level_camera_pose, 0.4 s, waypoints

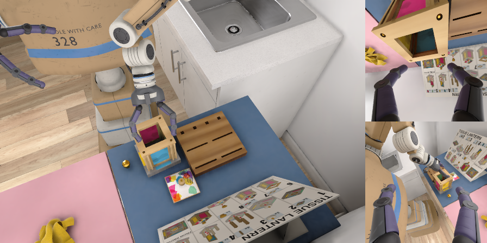R -351 444 461, 82 56 11, -4 24 -97, 126, tips 0 -74 146, 0 74 147. L -108 675 367, 11 78 -62, 98 1 19, 87, tips 0 55 146, 0 -49 147. Base. Camera 872, -3 85 52, 100 4 0
R412611365582556511496524403126t500500500i500500500 L473669342511578438598501519087t500500500i500500500 B500500500

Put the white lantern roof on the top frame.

R412611365582556510496523403126 L478669336493577437599501490059t500488500i500518500
